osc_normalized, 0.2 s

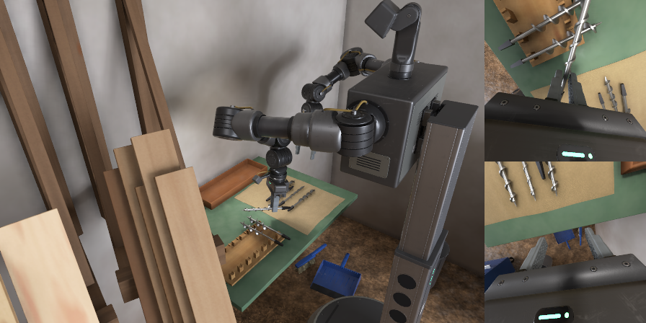R 471 -214 110, 1 20 -98, 100 -6 0, 70. L 381 172 85, 0 16 -99, 76 -64 -10, 13. Base. Camera -264 1115 963, 55 -66 -51, -78 -62 -5

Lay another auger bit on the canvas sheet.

[0.000, 0.000, 0.000, 0.000, 0.000, 0.000, -0.27, 0.036, -0.358, -0.009, -0.074, -0.032, 0.316, 1.00, 0.000, 0.000, 0.000]
